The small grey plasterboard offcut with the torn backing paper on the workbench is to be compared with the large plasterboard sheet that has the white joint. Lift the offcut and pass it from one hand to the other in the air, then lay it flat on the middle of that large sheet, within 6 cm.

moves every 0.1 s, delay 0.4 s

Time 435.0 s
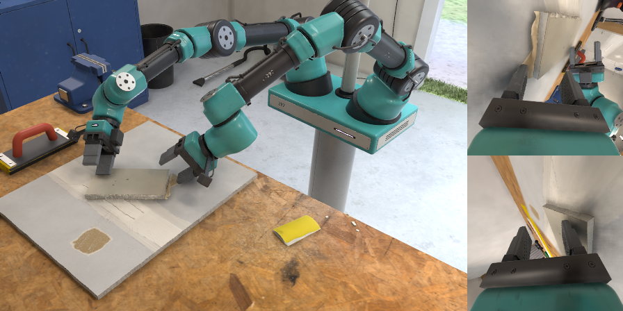C536 R414672472492553415521584550055 L459675477418557503443418502058

hold
R497500501 L501502500
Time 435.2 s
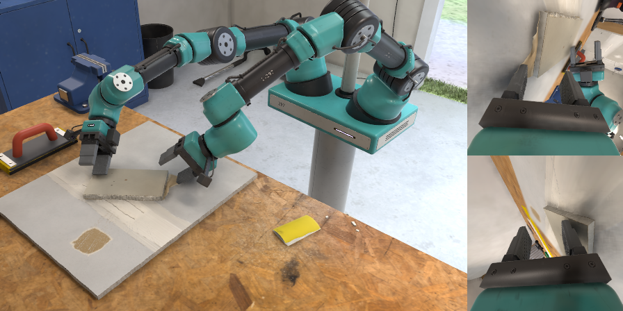C536 R413672473492553415522584550055 L459675477418557503443418502058

R497495502500500501539 L503497500500500499536
R497486507 L509487500
R499477513 L515478500
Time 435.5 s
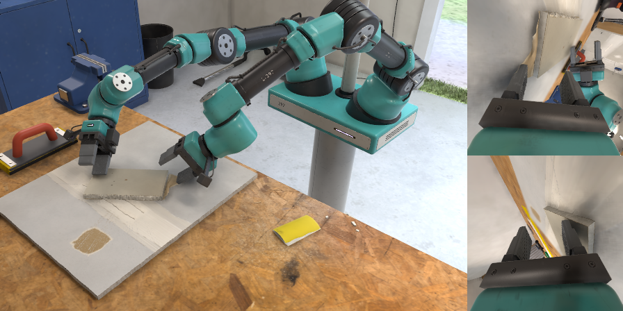C536 R413672473492553415522584550055 L459675477418557502443418502058

R500473523 L523471499
R501473531 L529471499
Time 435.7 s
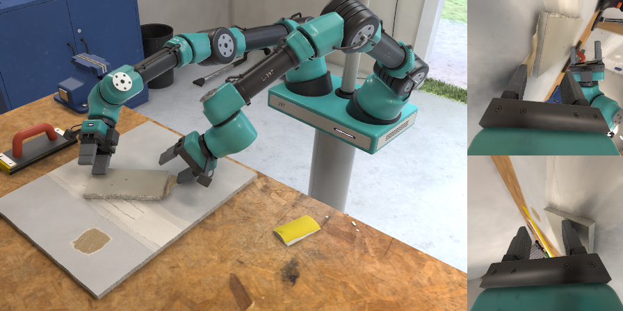C536 R412671473492553415522584550060 L459675477418557503443418502063

R501473535 L530471499
R501476532 L528474499
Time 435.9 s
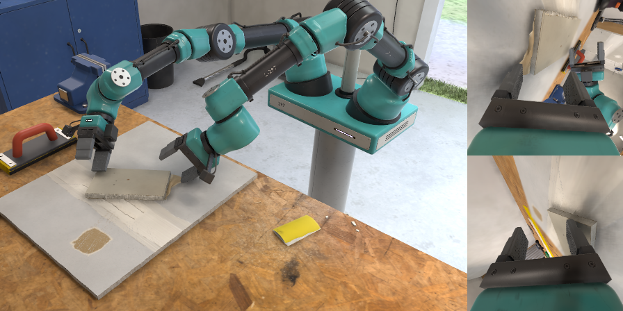C536 R412668475492552415521584550074 L462672477418557502443418502077

R500481525 L522480499
R500489516 L515488499
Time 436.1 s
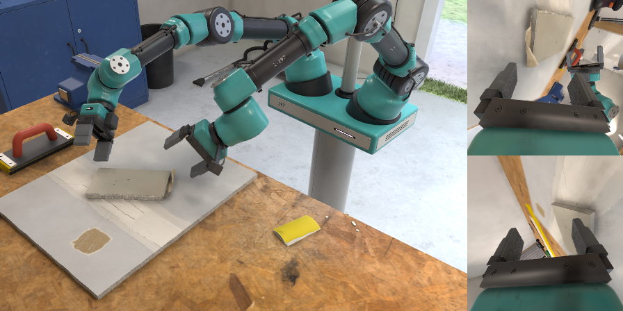C536 R412660482491552415521584550094 L469664477418557502443418502094

R500495507 L507495499
R500498502
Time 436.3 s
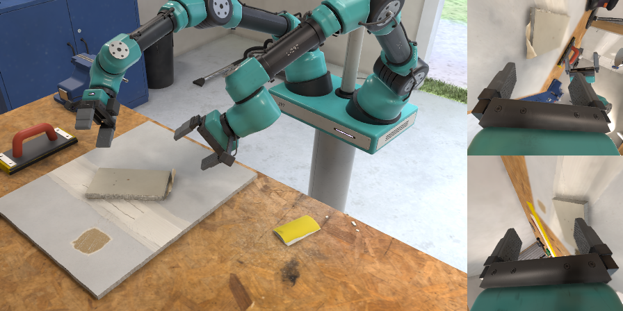C536 R412655490491552415521584550094 L475658477418557502443418502094

L500500500
hold
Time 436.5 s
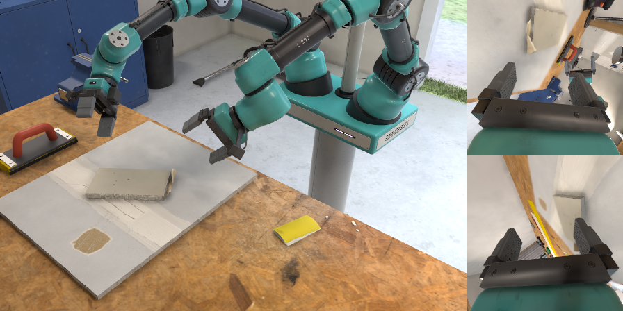C536 R412652493491553415521584550094 L479655477418558502443418502094

hold
hold
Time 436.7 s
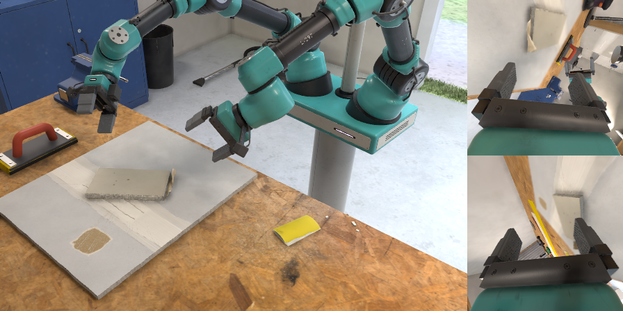C536 R412652494492553415521584550094 L479654476418558502442418502094

hold
hold
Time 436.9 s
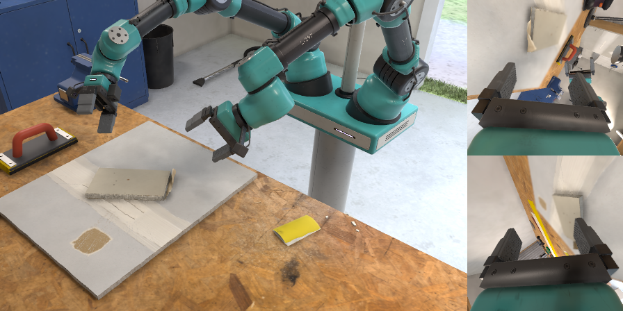C536 R412652494492553415521584550094 L479654477418558502442418502094

hold
hold
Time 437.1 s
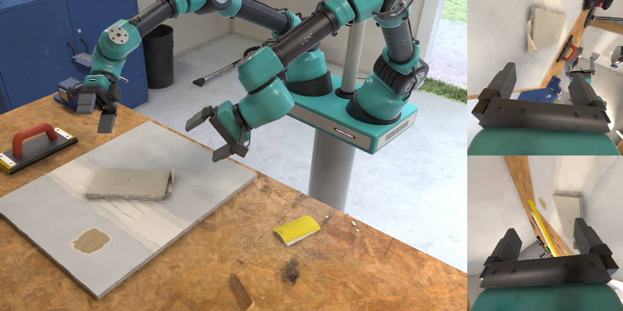C536 R412652494492553415521584550094 L479654477418558503442418502094

hold
hold
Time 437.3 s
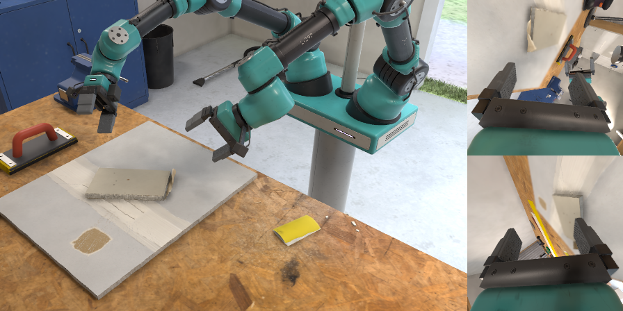C536 R412652494492553415521584550094 L479654477418558503442418502094

hold
hold
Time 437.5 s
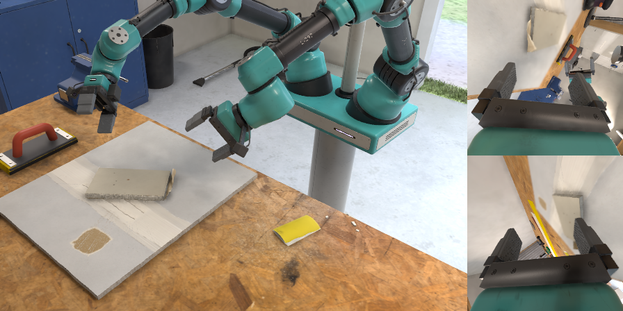C536 R412652494492553415521584550094 L479654477418558503442418502094

done
